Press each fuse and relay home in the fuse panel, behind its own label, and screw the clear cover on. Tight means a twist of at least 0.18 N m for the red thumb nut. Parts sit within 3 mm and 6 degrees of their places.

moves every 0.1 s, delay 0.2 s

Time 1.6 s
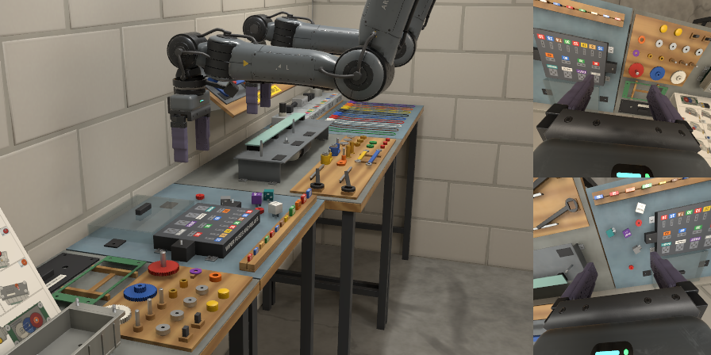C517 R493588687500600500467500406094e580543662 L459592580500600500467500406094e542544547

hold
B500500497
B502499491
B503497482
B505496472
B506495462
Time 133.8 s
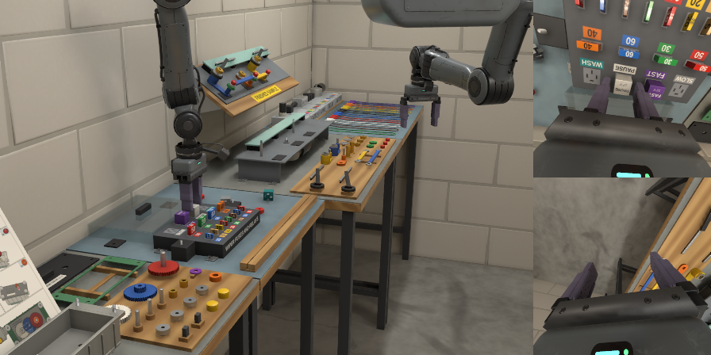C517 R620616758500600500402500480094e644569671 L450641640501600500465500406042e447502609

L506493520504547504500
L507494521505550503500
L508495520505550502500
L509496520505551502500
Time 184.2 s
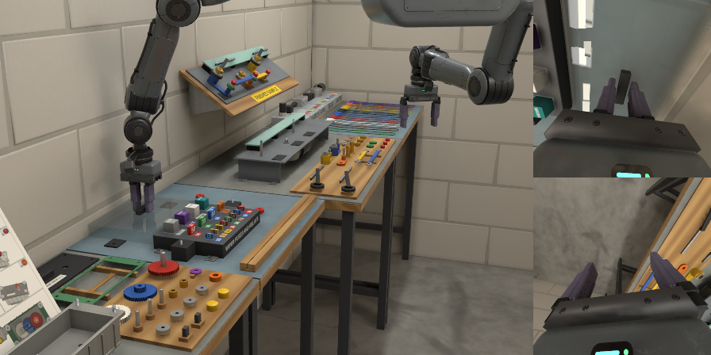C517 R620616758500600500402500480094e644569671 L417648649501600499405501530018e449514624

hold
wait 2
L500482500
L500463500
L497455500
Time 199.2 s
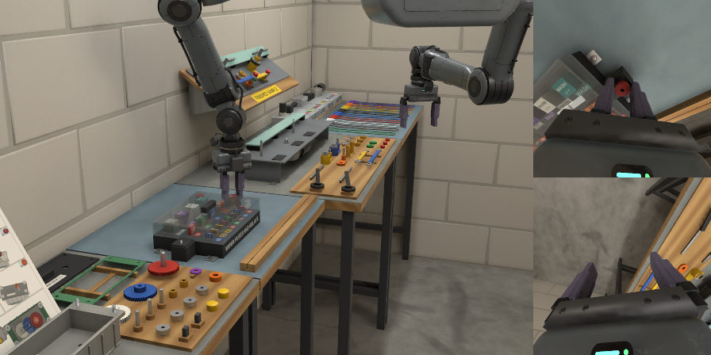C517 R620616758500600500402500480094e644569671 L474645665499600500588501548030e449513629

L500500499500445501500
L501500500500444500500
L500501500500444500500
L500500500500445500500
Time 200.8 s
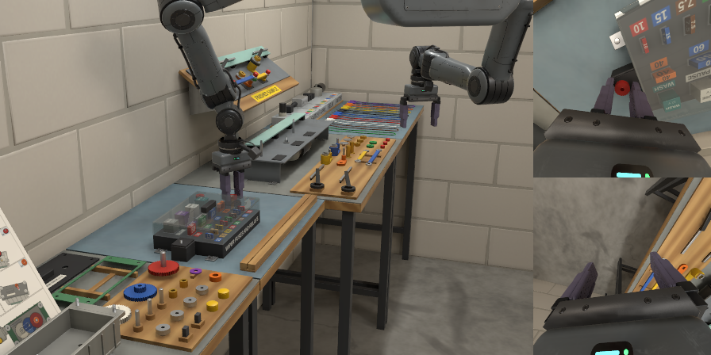C517 R620616758500600500402500480094e644569671 L475645665501600501426501433030e450517622

hold
hold
hold
L500500500500504500500
L500500500500523500500
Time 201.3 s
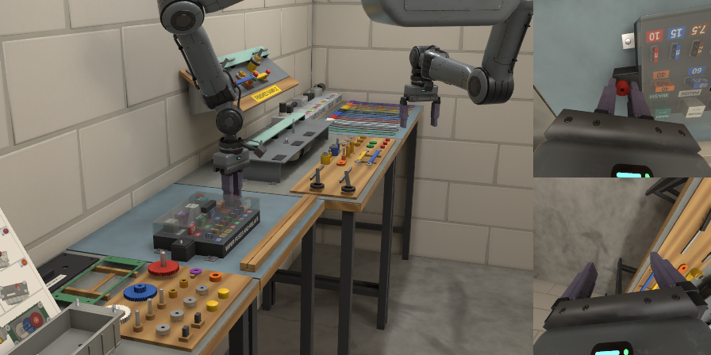C517 R620616758500600500402500480094e644569671 L475645665501600501439501421024e450518621

L500500500500544500500
L500500500500553500500
L500500500500555500500e499497507
L500500500500556500500
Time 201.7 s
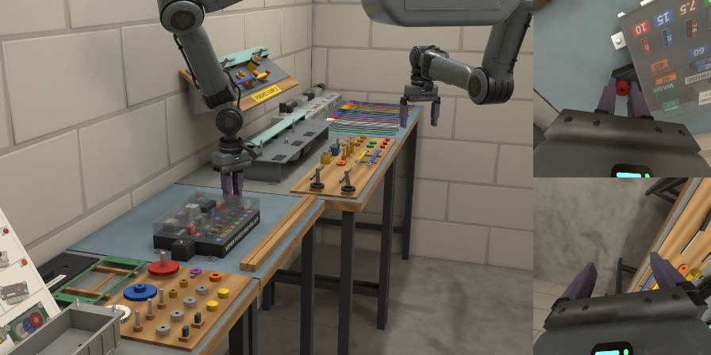C517 R620616758500600500402500480094e644569671 L475645665501600501416501446024e450517622

L500500500500556500500
L500500500500555500500
L499500500500555500500
L499500500500555500500
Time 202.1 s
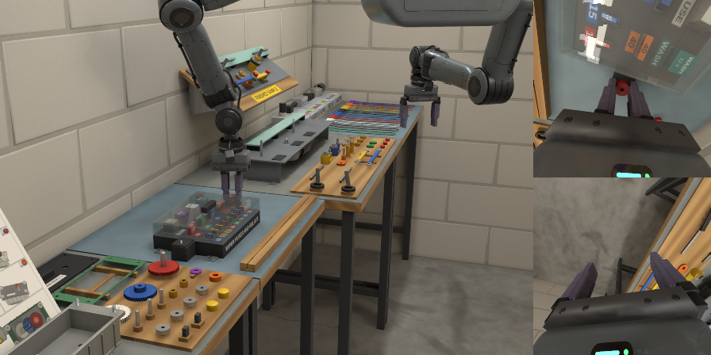C517 R620616758500600500402500480094e644569671 L475645665501600500404501528024e450516624

L499500500500555500500
L499500500500555500500e499496507
L499500500500555500500
L499500500500555500500
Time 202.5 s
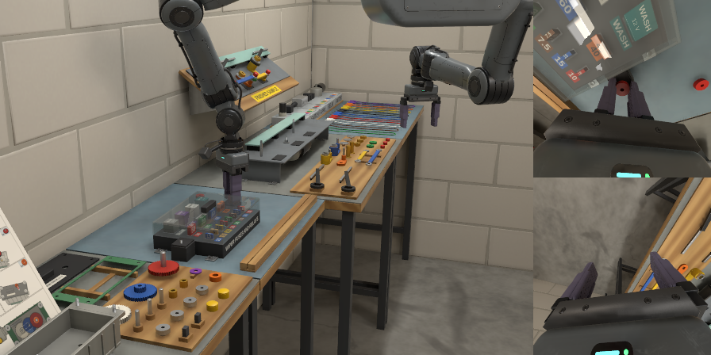C517 R620616758500600500402500480094e644569671 L475645665500600499457501590024e450516626

L499500500500555500500
L499500500500555500500
L499500500500555500500
L499500500500555500500e499495506
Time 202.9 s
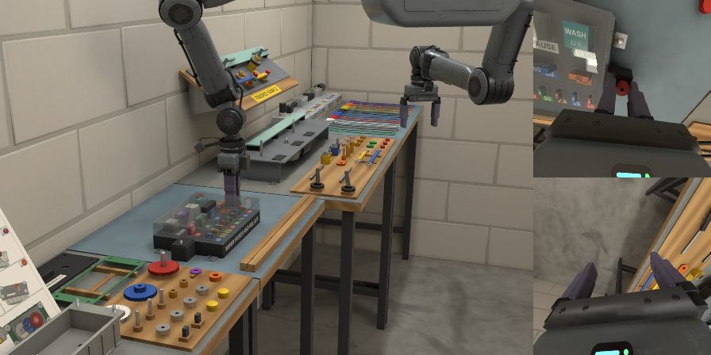C517 R620616758500600500402500480094e644569671 L475645664499600499539501592024e449515628

L499500500500555500500
L499500501500555500500
L499500501500555500500
L499499501500555500500
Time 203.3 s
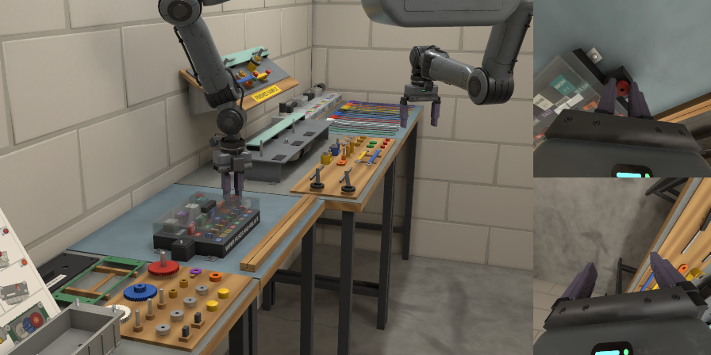C517 R620616758500600500402500480094e644569671 L475645664499600500595501532024e449513630

L499499501500555500500
L499499501500555500500e499494506
L499499501500556499500
L499499501500556499500
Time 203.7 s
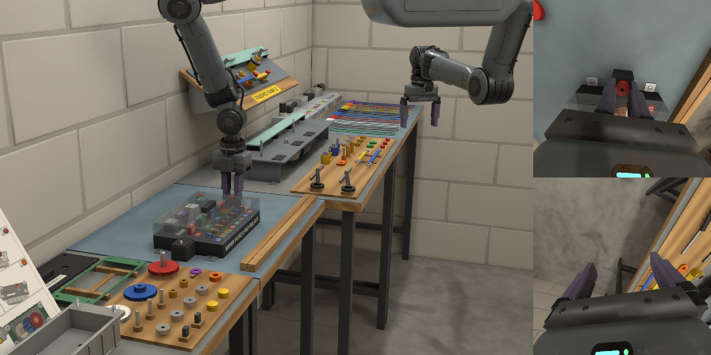C517 R620616757500600500402500480094e644569671 L475645665499600501587501451024e449512632

L500499501500551500500
L500499501500531500500
L500499501500511500500
hold
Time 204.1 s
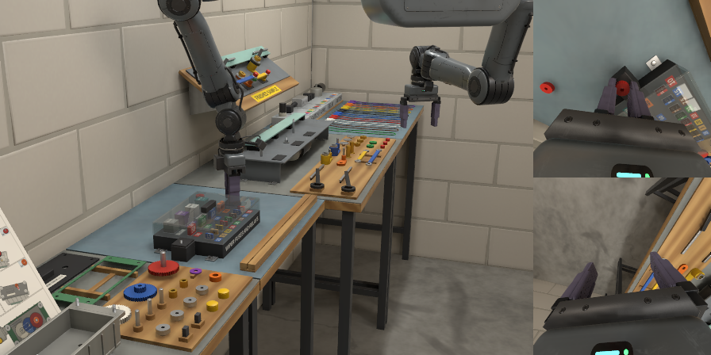C517 R620616758500600500402500480094e644569671 L475645665500600501523501403024e449511634

hold
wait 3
L500498501
hold
hold
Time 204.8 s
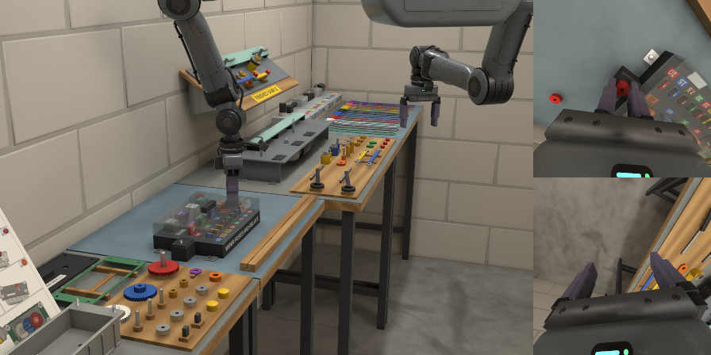C517 R620616757500600500402500480094e644569671 L475645665500600501513501401024e449511634

L500498501501500500510
L500498501501500500506
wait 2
L499501499500487500500
L499501500500465500500
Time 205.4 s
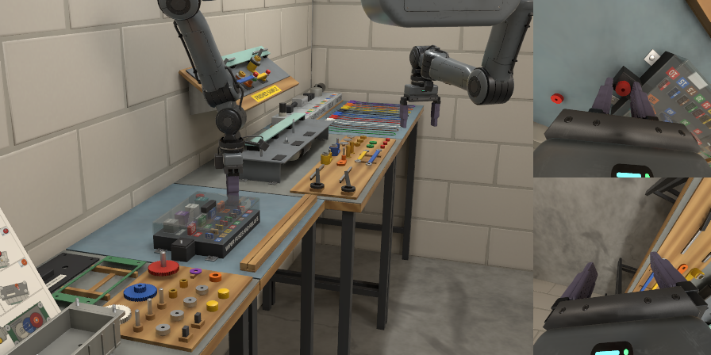C517 R620615758500600500402500480094e644569671 L475645665500600501513501401034e449510634

L500501500500450500500
L500500500500446500500e500502497
L500500500500445500500
L500500500500445500500
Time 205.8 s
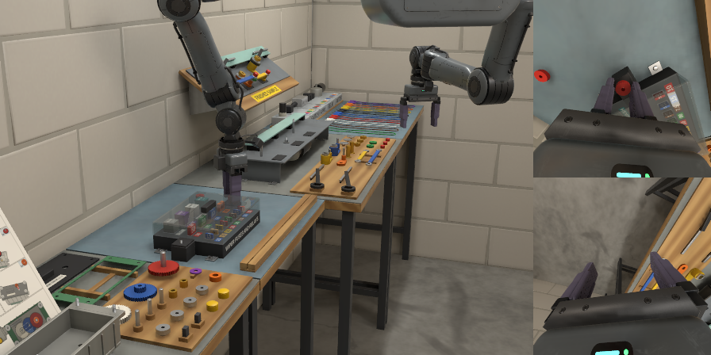C517 R620616757500600500402500480094e644569671 L474645665499600501556501417030e449511633

L500500499500445500500
L499500499500445500500
L500500500500445500500
L500500500500445500500e501503499
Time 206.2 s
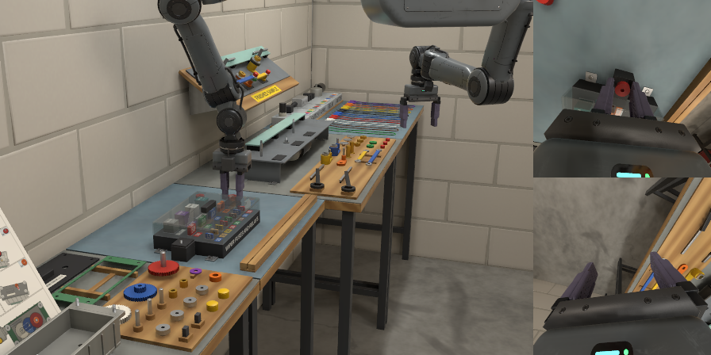C517 R620616758500600500402500480094e644569671 L474645665499600500599501486030e449513631

L500500500500445500500
L500500500500445500500
L500500499500445500500
L501500500500445500500
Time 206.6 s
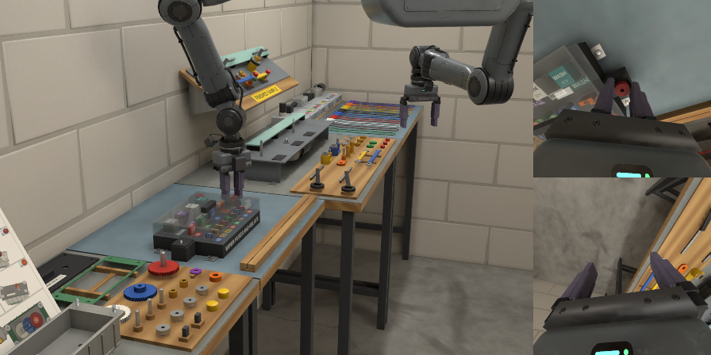C517 R620616758500600500402500480094e644569671 L474645665499600500576501565030e449514629

L500500500499445500500
L500500500499445500500e501503499
L500500500500444500500
L500500500500444500500
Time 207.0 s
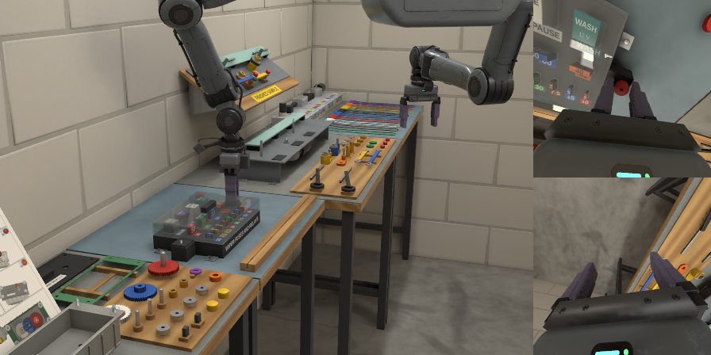C517 R620616758500600500402500480094e644569671 L474645665500600499502501600030e449515627

L500500500500445500500
L500500501500445500500
L500500500500445500500e500501498
L500500500500445500500
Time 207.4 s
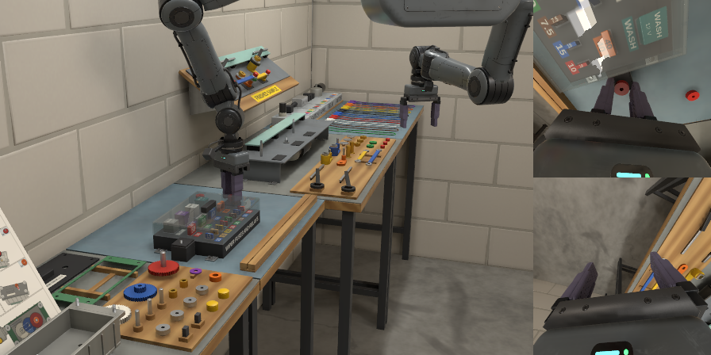C517 R620616758500600500402500480094e644569671 L474645665501600499426501567030e450516625

L500500501500445500500
L500500499499445500500
L500500500499445500500
L500500500500445500500
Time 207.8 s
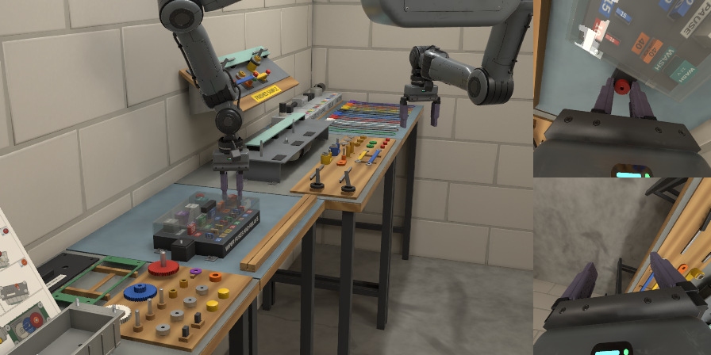C517 R620616758500600500402500480094e644570671 L475645665501600500401501489030e450517623

L500500500500458500470
L500500500500480500500
hold
hold
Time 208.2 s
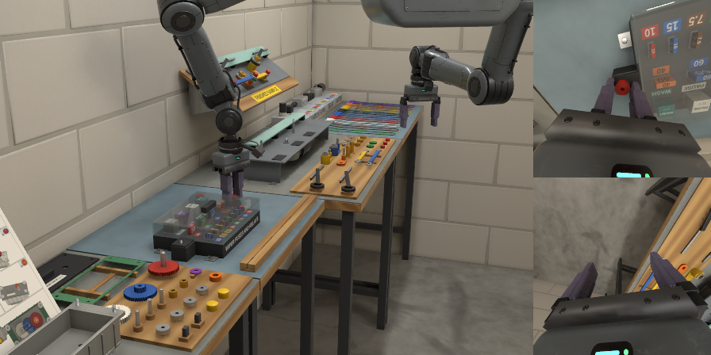C517 R620616758500600500402500480094e644570671 L474645665501600501436501423030e450518621

hold
hold
L501500500500512500500e499497504
L501500500500535500500
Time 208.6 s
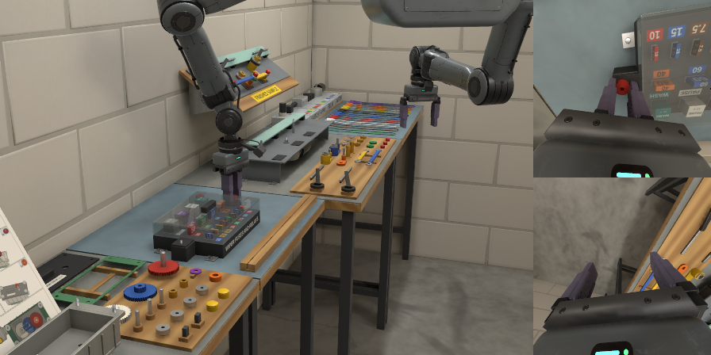C517 R620616758500600500402500480094e644570671 L474645665501600500439501421024e450518621

L501500500500550500500
L501500500500555500500
L500500500500555500500
L500500500500555500500
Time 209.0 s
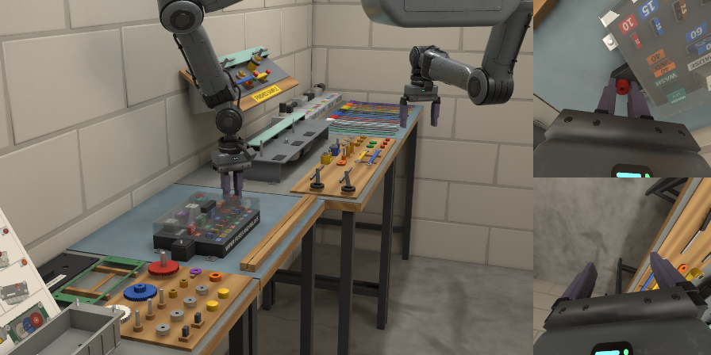C517 R620616758500600500402500480094e644569671 L474645665501600500406501465024e450517623

L500500500500555500500e499496506
L499500500500555500500
L499500500500555500500
L499500500500555500500
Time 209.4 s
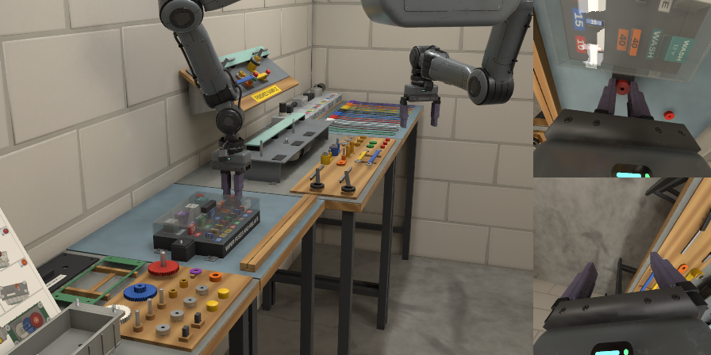C517 R620616758500600500402500480094e644569671 L475645665501600499412501547024e450517625

L498500500500555500500
L498500500500555500500
L498500500500555500500e499496506
L498500501500555500500
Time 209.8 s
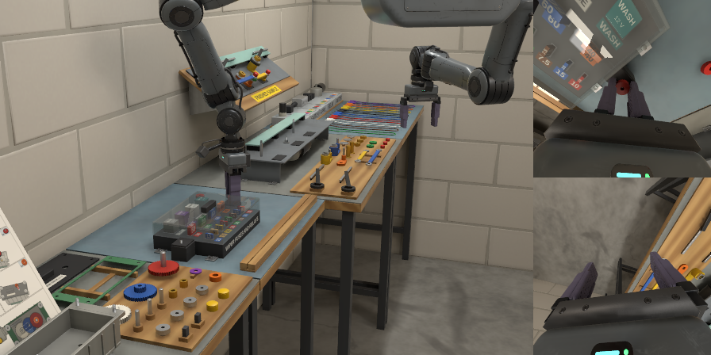C517 R620616758500600500402500480094e644569671 L475645665500600499476501597024e450516626

L498500501500555500500
L498500502501555500500
L498500502501556500500
L498500502500555500500
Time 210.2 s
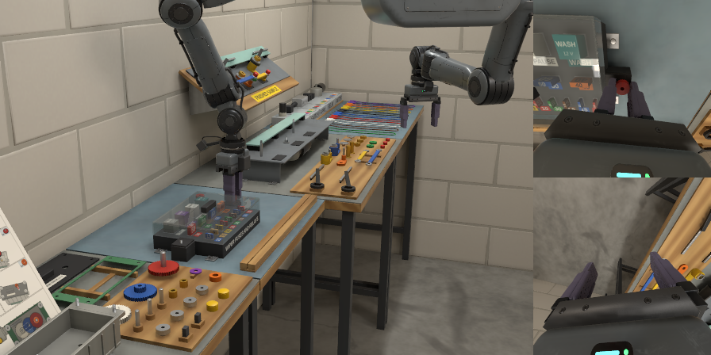C517 R620616757500600500402500480094e644569671 L475645664499600499557502582024e449515629

L498500502500555500500e499495506
L498500503501555499500
L499499503500555499500
L499499503500555500500
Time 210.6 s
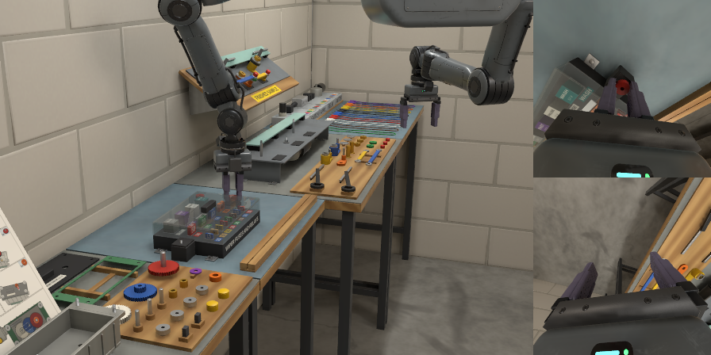C517 R620616757500600500402500480094e644569671 L475645664498600500599502511024e449513630

L500499503501555500500
L500499503501555499500e500495507
L500499503500555499500
L501499503500556499500
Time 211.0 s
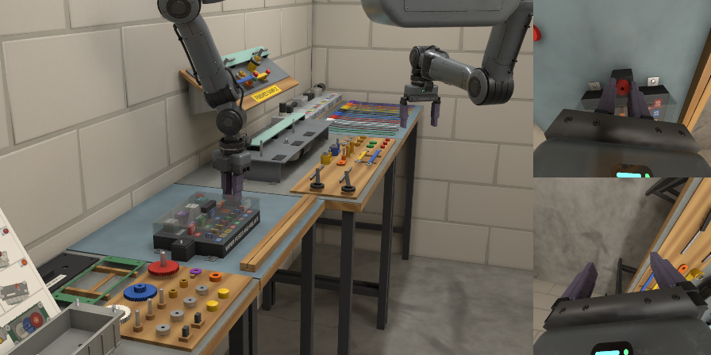C517 R620616757500600500402500480094e644569671 L474645664499600501575501434024e449512632

L501499502500543499500
L501499502500520500500
hold
hold
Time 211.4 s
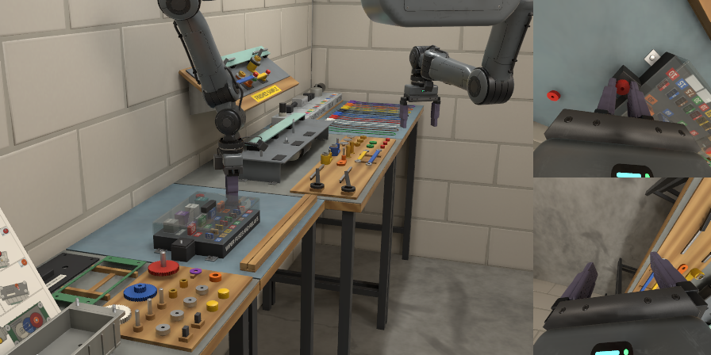C517 R620616757500600500402500480094e644569671 L474645664500600501515501401024e449510634

L501499502500500499510
L501499502500500499507
hold
hold
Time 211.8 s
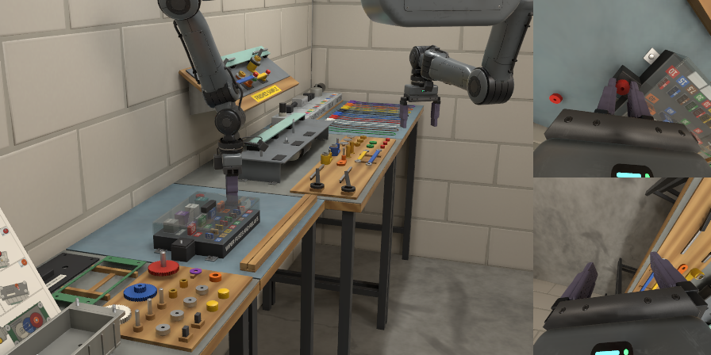C517 R620616757500600500402500480094e644569671 L474645665500600501513501401024e449510635

L500500499500495500500
L500501499500476500500
L500501499500456500500
L500501499500447500500
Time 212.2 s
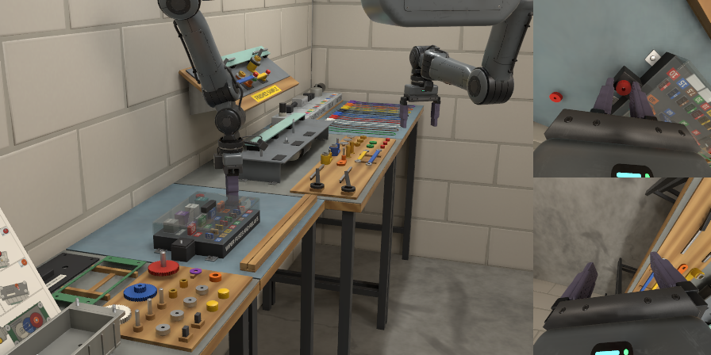C517 R620616758500600500402500480094e644569671 L474645665500600501521501402031e449510634

L500500499500445500500
L500500500500445500500e500502498
L500500500500445500500
L500500501500445500500
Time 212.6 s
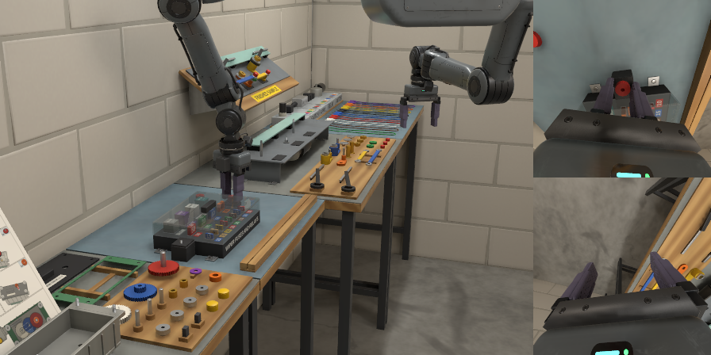C517 R620616758500600500402500480094e644569671 L474645665499600501585501447031e449512632

L500500499499444500500
L500500500499444500500
L500500500500445501500
L499500500500445501500
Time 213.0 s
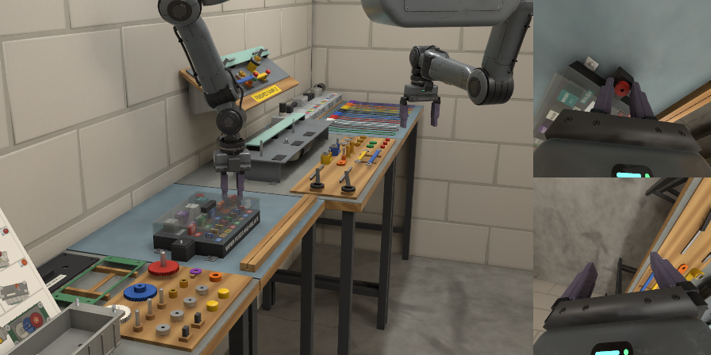C517 R620616758500600500402500480094e644569671 L474645665499600500596501529031e449513630

L500500500500445500500
L500500500500445500500e500500499
L500500500500445500500
L500500501500445500500
